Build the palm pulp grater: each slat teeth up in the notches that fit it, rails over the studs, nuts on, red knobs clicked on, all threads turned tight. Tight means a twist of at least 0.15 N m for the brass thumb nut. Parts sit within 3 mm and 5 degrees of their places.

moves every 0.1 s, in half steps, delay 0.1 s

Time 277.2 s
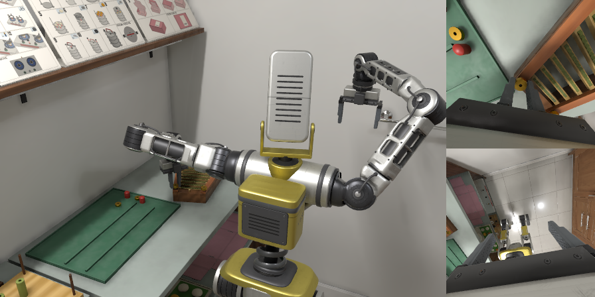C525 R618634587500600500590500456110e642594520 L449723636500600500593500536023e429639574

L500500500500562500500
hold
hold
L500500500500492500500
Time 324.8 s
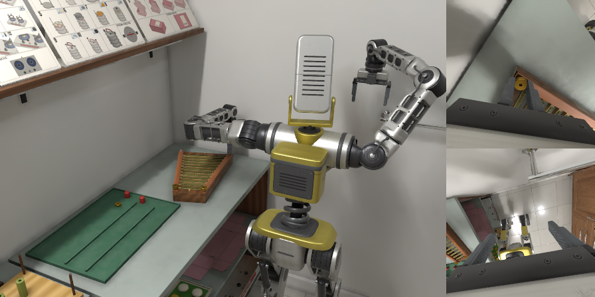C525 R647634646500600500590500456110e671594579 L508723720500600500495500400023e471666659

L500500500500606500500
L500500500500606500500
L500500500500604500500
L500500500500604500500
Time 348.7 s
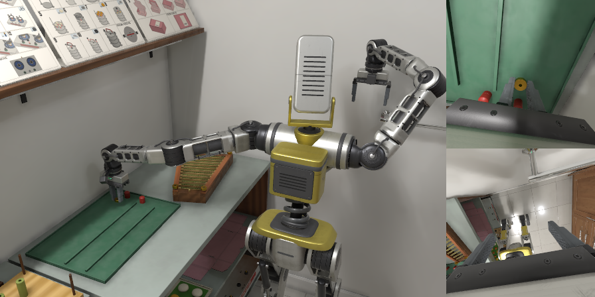C525 R647634646500600500590500456110e671594579 L390728620500600500410500543024e456663594

L523418544500452500500
L534434564500440500500
L542458579500434500500
L543480584501432498500
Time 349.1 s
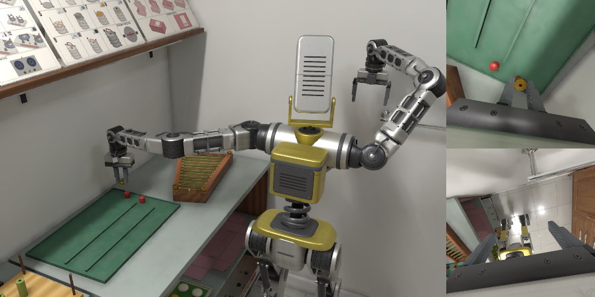C525 R647634646500600500590500456110e671594579 L397712634499600500400499501024e456654592

L541492583501430498500
L541498580501430498500
L540500577500430500500
L539500575500430500500
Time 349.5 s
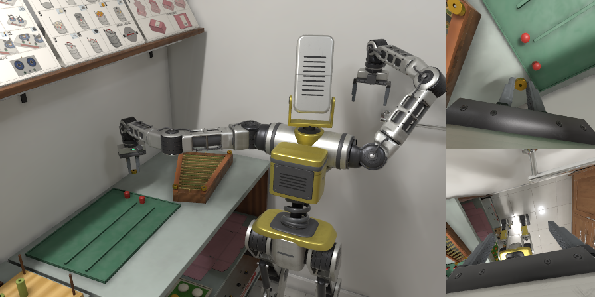C525 R647634646500600500590500456110e671594579 L405711649500600500410500456024e455653596

L536500573500430500500
L537500571503430499500
L537500571503430499500
L537500571500430500500e495504544
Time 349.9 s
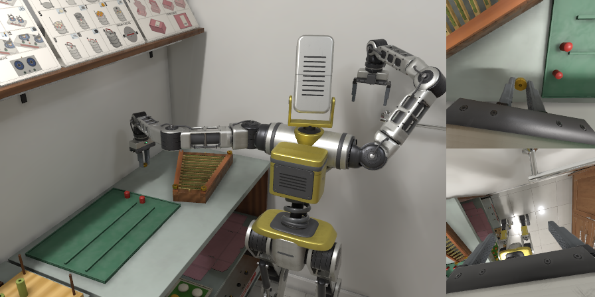C525 R647634646500600500590500456110e671594579 L414711667500600500450500413024e454653606

L537500571500430500500e498506550
L537500571500432500500e500504551
L535500570500432500500
L537500574502430501500
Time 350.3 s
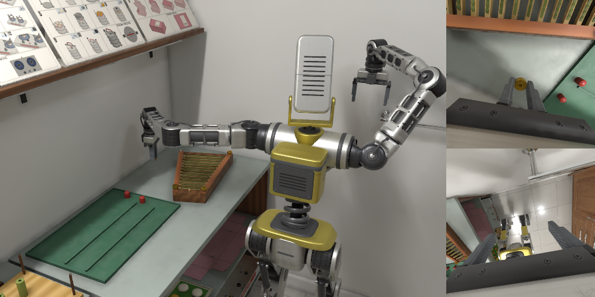C525 R647634646500600500590500456110e671594579 L422711683500600500500500400024e454654618

L538500576503430499500
L540498577501430498500
L541498580500430500500
L545500585500432500500
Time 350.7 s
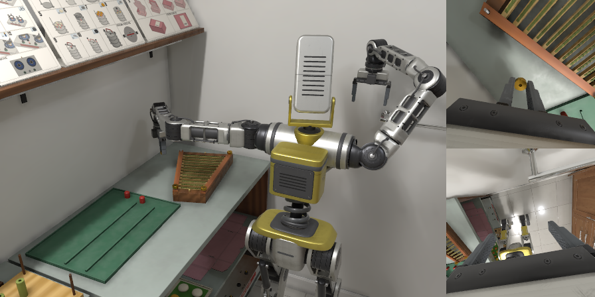C525 R647634646500600500590500456110e671594579 L430711698500600500545500411024e455653628

L546500591502432501500
L546500591502436501500
L545500588500444500500
L538500576500460500500
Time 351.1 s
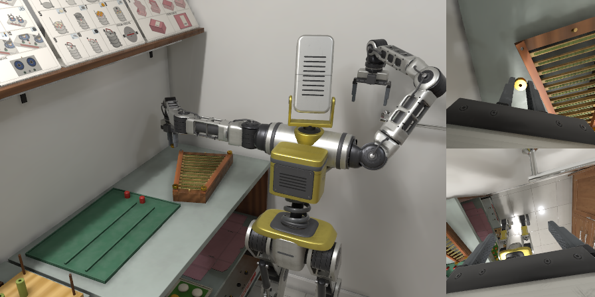C525 R647634646500600500590500456110e671594579 L441711720500600500585500447024e464654651

L531500561502478501500
L520502537502492501500
L509506520
hold
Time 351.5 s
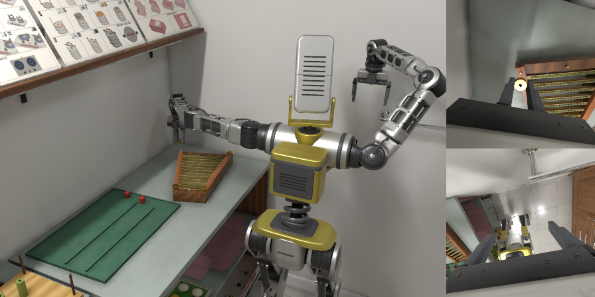C525 R647634646500600500590500456110e671594579 L446712729500600500590500456024e471654661

L499502502500500500500
hold
hold
hold
hold
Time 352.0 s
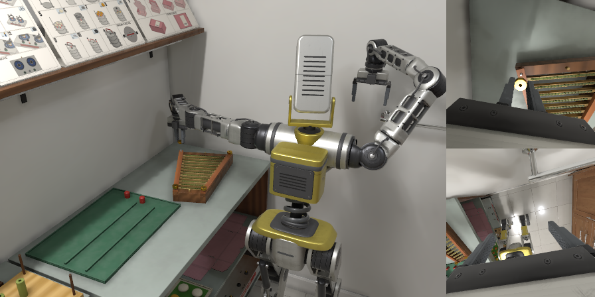C525 R647634646500600500590500456110e671594579 L446712729500600500590500456024e471654661

hold
L503508499
L503516499
L500524500
L500530500
L502526501
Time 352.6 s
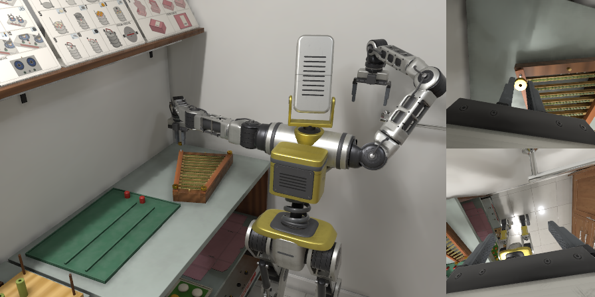C525 R647634646500600500590500456110e671594579 L446715729500600500590500456024e471655661

L500516500
L500508500
hold
hold
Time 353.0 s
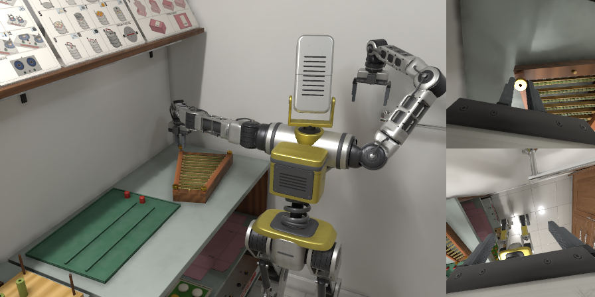C525 R647634646500600500590500456110e671594579 L446720729500600500590500456024e472657662

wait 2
L500502500
L500504500
L500508500
L500510500
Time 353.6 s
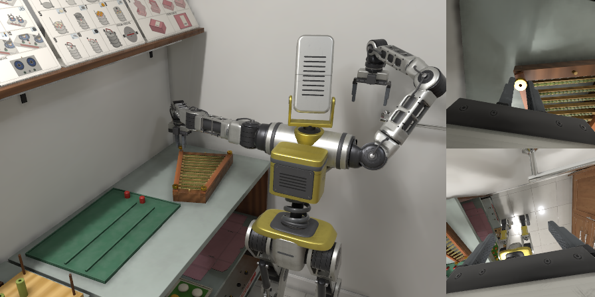C525 R647634646500600500590500456110e671594579 L446720729500600500590500456024e472657662

L500510500
L500510500
L500510500
hold
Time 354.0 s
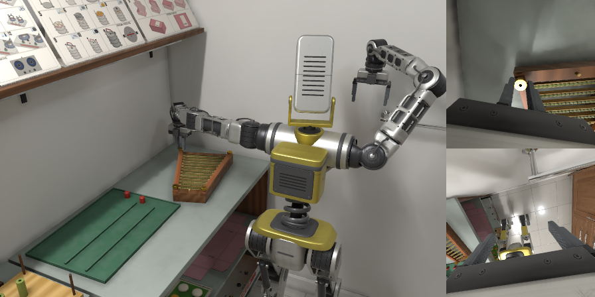C525 R647634646500600500590500456110e671594579 L446722729500600501590500456024e472657662

L501506498
hold
hold
L501502498497544501500
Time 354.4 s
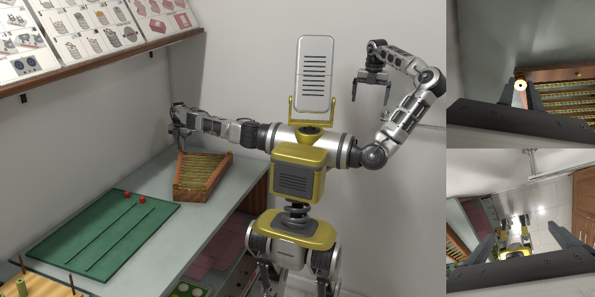C525 R647634646500600500590500456110e671594579 L446722729500600501590500456024e472658662

L501500498497588501500
L501500498500604500500
L500500500500606500500e499494502
L500500500500606500500
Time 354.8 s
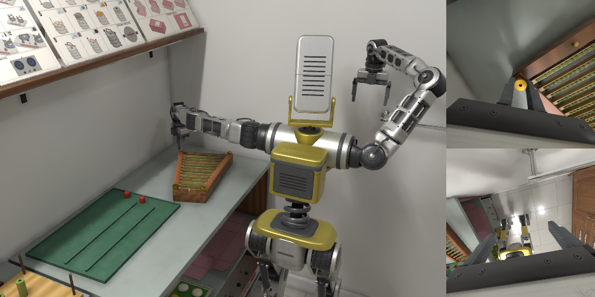C525 R647634646500600500590500456110e671594579 L446722729500600500538500408024e472657662

L500500500500604500500
L500500500500604500500
L500500500500604500500
L499500502500604500500
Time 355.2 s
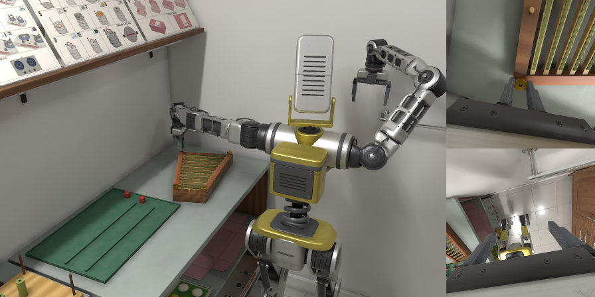C525 R647634646500600500590500456110e671594579 L446722729500600500461500408024e472657662

L499500502500606500500
L499500502500606500500
L501500503502604501500
L501500503502604501500
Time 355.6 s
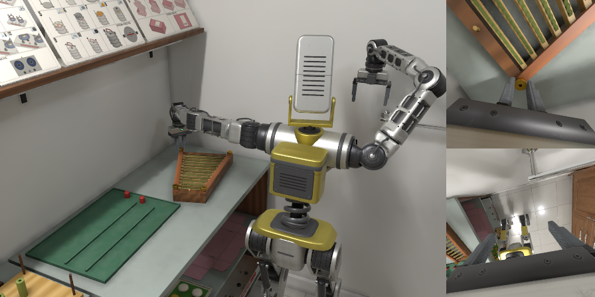C525 R647634646500600500590500456110e671594579 L446722729500600500411500454024e472658663

L501500503500606500500e502494504
L501500503500606500500
L501500503502604501500
L502500504502604501500
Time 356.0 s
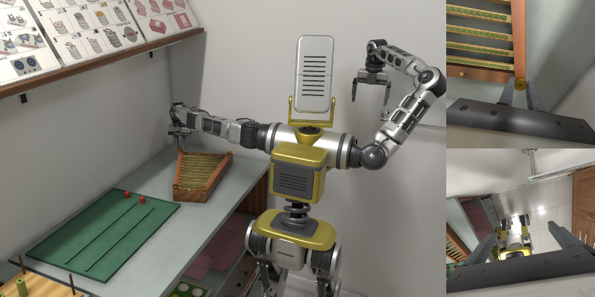C525 R647634646500600500590500456110e671594579 L446722729500600500409500540024e472657662

L502500504500606500500
L503500502500606500500
L503500502500606500500
L503500502500606500500
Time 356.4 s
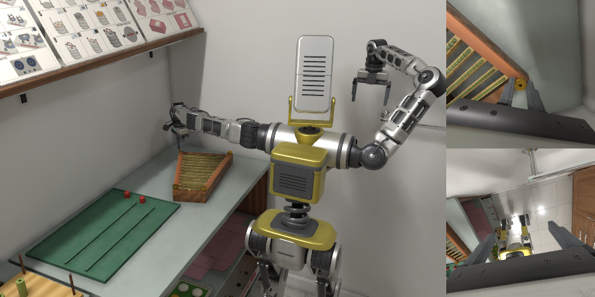C525 R647634646500600500590500456110e671594579 L446723729500600500456500590024e472658662

L502500501500604500500
L502500501500604500500
L503500499500606500500
L503500499500606500500e497494501
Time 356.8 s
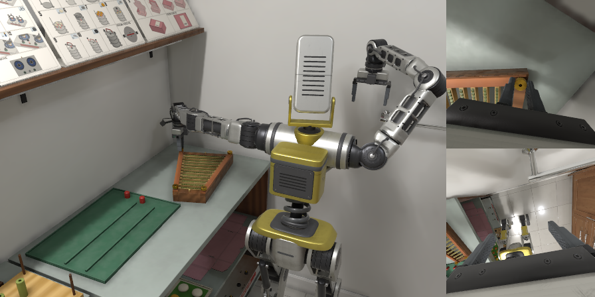C525 R647634646500600500590500456110e671594579 L446723729499600500533500594024e472658663

L503500499498598499511
L503500499498560499500
L501500498500522500500
L498500499
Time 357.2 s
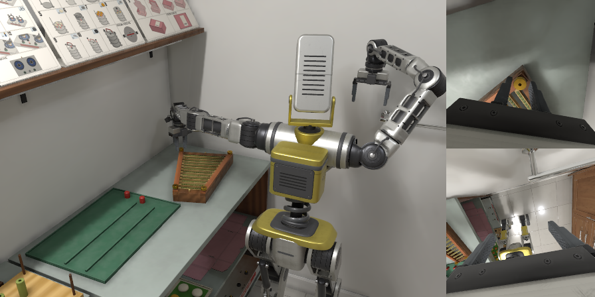C525 R647634646500600500590500456110e671594579 L447723729500600500579500562035e473658663

L498500499500492500500
L500500500500454500500
L500500500500416500500
L500500500500400500500
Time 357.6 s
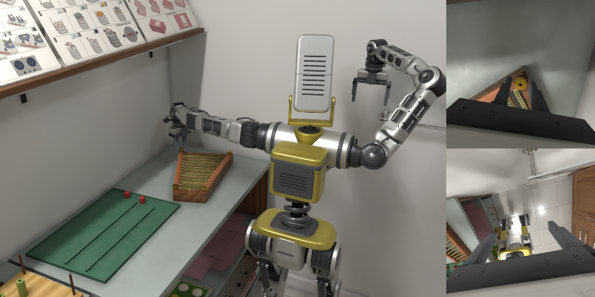C525 R647634646500600500590500456110e671594579 L446723729500600500555500583035e472658662

L500500500500396500500
L500500500500396500500
L500500500500396500500
L500500500500394500500
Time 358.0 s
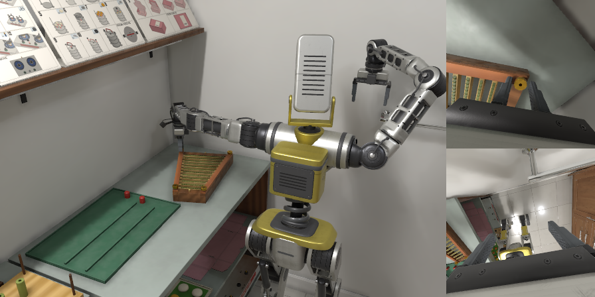C525 R647634646500600500590500456110e671594579 L446723729500600500480500598035e473658662

L500500500500394500500e499494497
L500500500500396500500
L500500500501396498500
L500500500501396498500
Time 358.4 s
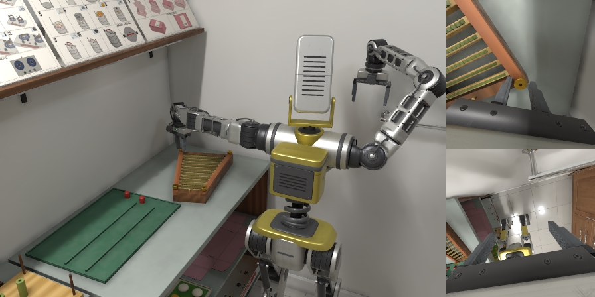C525 R647634646500600500590500456110e671594579 L446723729500600500416500554035e473658663

L500500500500396500500
L500500500500396500500
L500500500500396500500
L500500500500396500500
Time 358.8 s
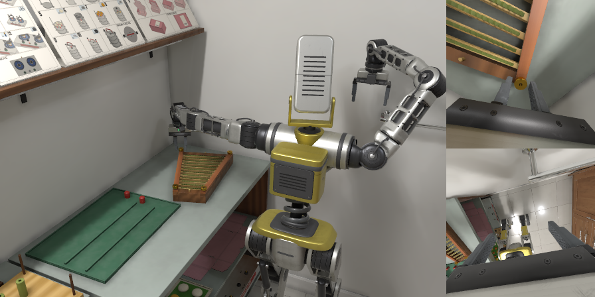C525 R647634646500600500590500456110e671594579 L446723729500600500402500478035e472658662

L500500500500396500500e500494500
L501500498500394500500
L500500500501394498500
L500502500500396500500
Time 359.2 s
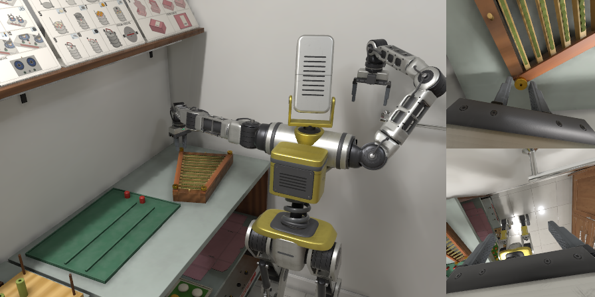C525 R647634646500600500590500456110e671594579 L446723729500600500447500415035e472657662

L500500500500396500500
L500500500500396500500
L500500500500396500500
L502500501500396500500
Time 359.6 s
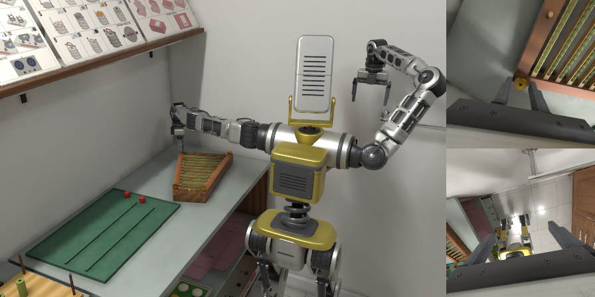C525 R647634646500600500590500456110e671594579 L446723729500600500514500401035e473658663

L500500500500396500500
L500500500500396500500e500494500
L500500500500396500500
L500498500502394501500
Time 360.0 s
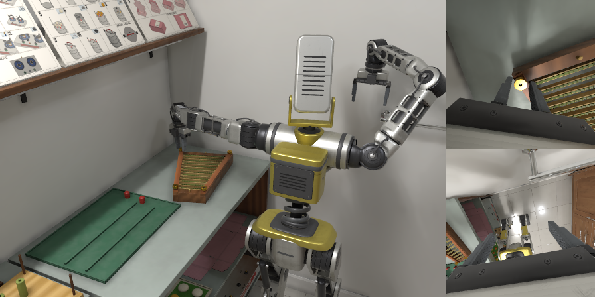C525 R647634646500600500590500456110e671594579 L446723729500600500586500448035e473657663

L500500500502402501465
L500500500500440500500
L500500500500478500500
hold
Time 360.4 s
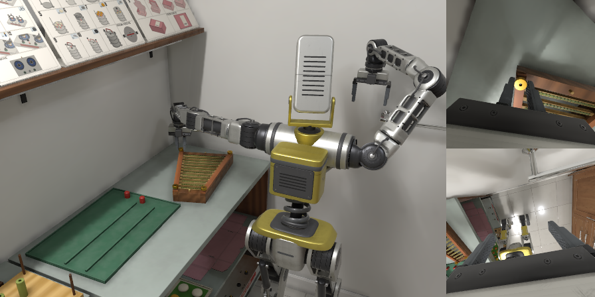C525 R647634646500600500590500456110e671594579 L446723729499600500600501493025e472657662

hold
hold
L500500500500546500500
L500500500500590500500
L500500500500604500500
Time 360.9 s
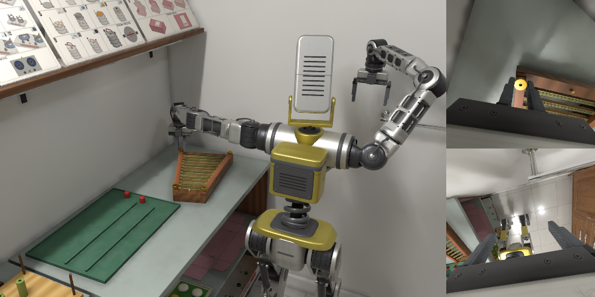C525 R647634646500600500590500456110e671594579 L446723729500600500598500480025e472657662

L500500500500604500500
L500500500500604500500
L500500500500604500500e500494504
L500500500500604500500
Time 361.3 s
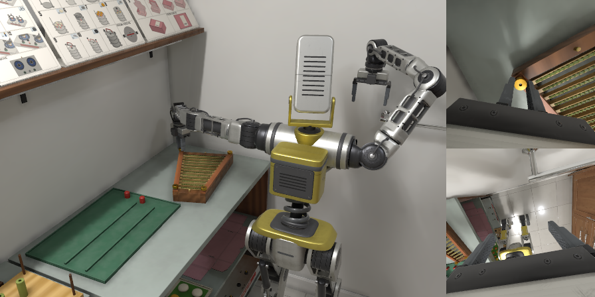C525 R647634646500600500590500456110e671594579 L446723729500600501555500416025e472658662

L500500500499604502500
L500500500499604502500
L500500500500604500500
L500500500500606500500
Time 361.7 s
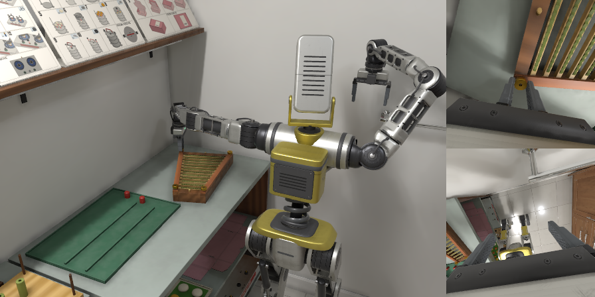C525 R647634646500600500590500456110e671594579 L446723729500600500470500405025e472657662

L500500500500606500500
L499500502500604500500
L499500502499604502500
L499500502499604502500
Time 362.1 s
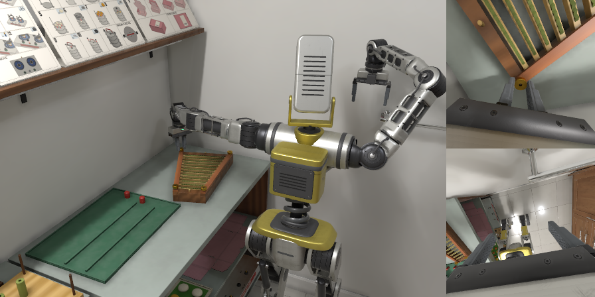C525 R647634646500600500590500456110e671594579 L446723729500600500416500446025e472658662

L499500502500604500500
L499500502500606500500e502492501
L500500500501606503500
L500500500500604500500
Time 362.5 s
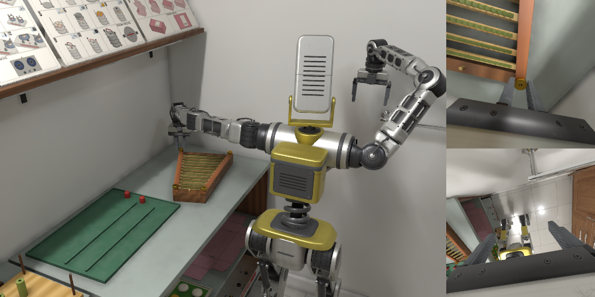C525 R647634646500600500590500456110e671594579 L446723729500600500405500532025e472657662

L500500500500604500500
L500500500500604500500
L500500500500604500500
L502500501502606501500
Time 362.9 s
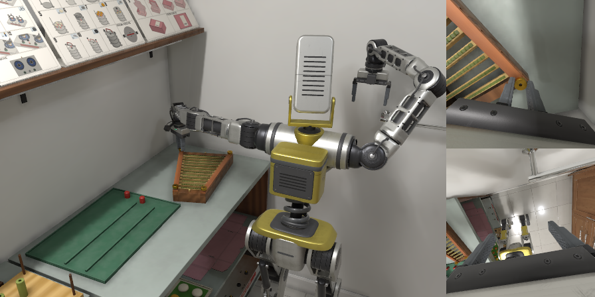C525 R647634646500600500590500456110e671594579 L446723729500600500456500590025e473658663

L500500500500606500500
L500500500500604500500
L500500500500604500500
L500500500500604500500
